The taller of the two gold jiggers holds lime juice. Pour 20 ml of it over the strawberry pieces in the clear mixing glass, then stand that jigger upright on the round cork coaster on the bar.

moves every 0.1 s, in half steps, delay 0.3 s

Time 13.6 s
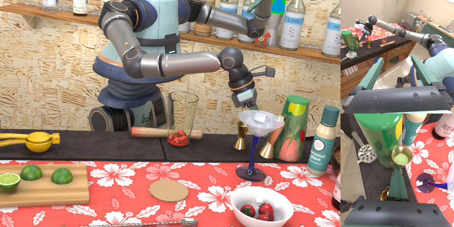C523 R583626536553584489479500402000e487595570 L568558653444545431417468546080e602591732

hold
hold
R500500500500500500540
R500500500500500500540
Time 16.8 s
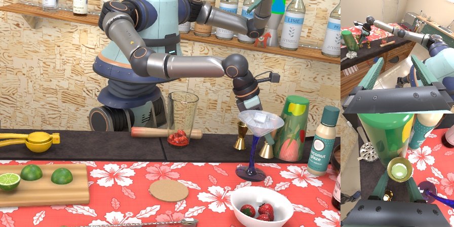C523 R587629536554584497494500400037e493594572 L568558653444545431417468546080e602591732

hold
hold
hold
hold
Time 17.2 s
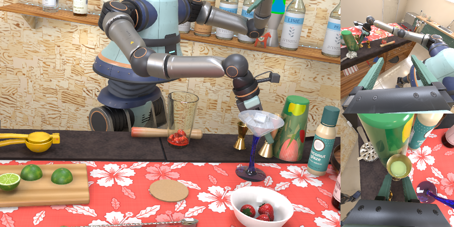C523 R587629536554584497494500400025e493594572 L568558653444545431417468546080e602591732

hold
hold
hold
hold
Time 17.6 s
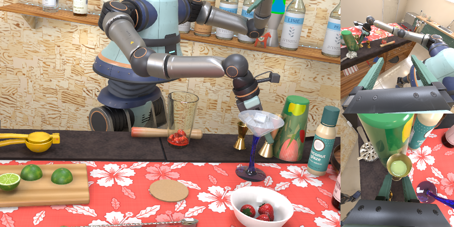C523 R587629536554584497494500400024e493594572 L568558653444545431417468546080e602591732

hold
R498478500
R494454499
R484432502
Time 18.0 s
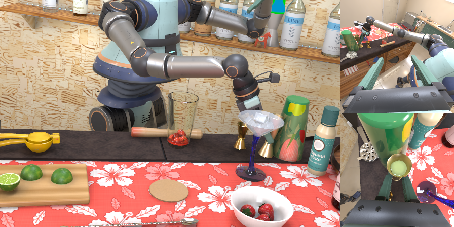C523 R587629536554584497494500400024e493594572 L568558653444545431417468546080e602591732

R475418506500502500500
R463410508500514500500
R451410511500526500500
R442420514502532504500
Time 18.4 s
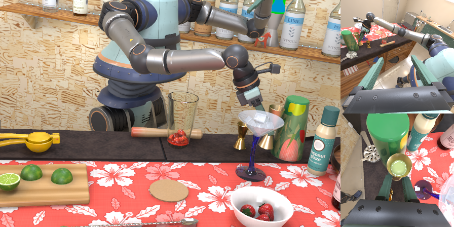C523 R585621537554584497494500400024e491591571 L568558653444545431417468546080e602591732

R440434518503534506500
R440448518503536508500e481486492
R442458518505536511500e490484495
R442466520507536513500
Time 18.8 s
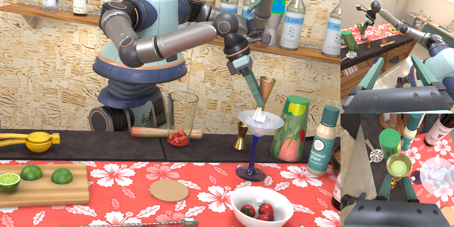C523 R575602539552584488478500403024e483585567 L568558653444545431417468546080e602591732

R444472520507534513500e488472495
R444476520509534513500e481466494
R446482521511534511500e477460494 Le500498500
R446486521511534511500e476458496
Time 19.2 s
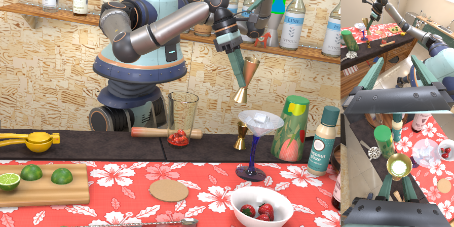C523 R562592543541588478452500412024e479582565 L568558653444545431417468546080e602591732

R446488521511534511500e472462497
R450494521511534509500e474468497
R448498521513536509500e472468499
R451502523513534509500e470468501
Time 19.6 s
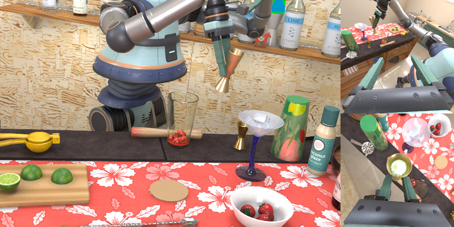C523 R549588547527593475431500428024e474574564 L568558653444545431417468546080e602591732

R452506521513534509500e472476501
R454508521513534507500e470480501
R458516522516532506500e470484501
R460524520516532506500e466486503
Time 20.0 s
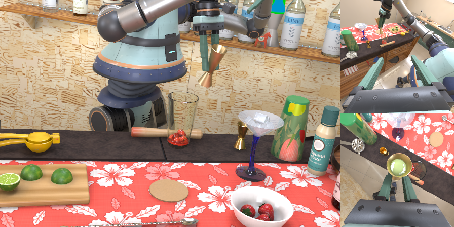C523 R538588552514597478414500448024e468567564 L568558653444545431417468546080e602591732

R462530518516534504500e466488503
R468538517514532503500e464496502
R476542514514528501500
R485544509512522501500
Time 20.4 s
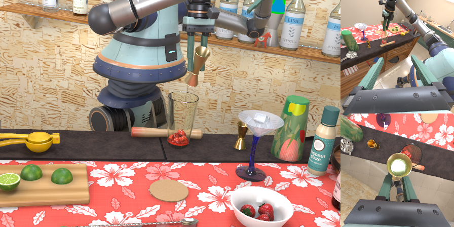C523 R528592556504599486404500472024e461563564 L568558653444545431417468546080e602591732

R491540505508516501500
R496524504
R498508500500502500500
hold
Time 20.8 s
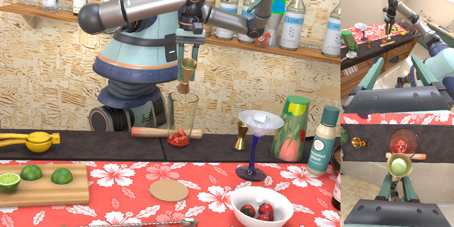C523 R523600559501600495400501491024e454564564 L568558653444545431417468546080e602591732

hold
hold
hold
hold
